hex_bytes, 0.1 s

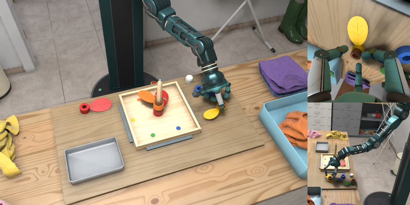R 288 903 725, 36 93 -11, -10 15 98, 45, tips 0 -39 152, 14 8 138, -33 19 153. Camera 966, 2 78 62, 100 -3 0

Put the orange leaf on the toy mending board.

85C81179483F81789DB0F800800800800800800800800800
